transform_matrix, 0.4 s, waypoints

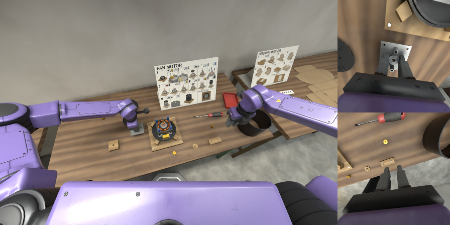R 399 -319 171, 0 0 -100, 10 -99 0, 22. L 430 198 54, 0 0 -100, -97 -25 0, 28. Base. Head 0 57. Camera 120 1 713, 54 0 -84, 0 -100 0
right matrix: 0.995 0.103 -0.002 0.399 0.103 -0.995 -0.001 -0.319 -0.002 0.001 -1.000 0.171; gripper: 0.022
left matrix: 0.249 -0.969 -0.004 0.430 -0.969 -0.249 0.003 0.198 -0.004 0.003 -1.000 0.054; gripper: 0.028
base: 0.000 0.000 0.000
head: 0.002 1.001

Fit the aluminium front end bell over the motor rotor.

right matrix: 0.995 0.103 -0.001 0.399 0.103 -0.995 -0.001 -0.319 -0.001 0.001 -1.000 0.171
left matrix: 0.258 -0.966 -0.001 0.424 -0.966 -0.258 0.002 0.117 -0.003 0.001 -1.000 0.206; gripper: 0.017
head: 0.002 0.999
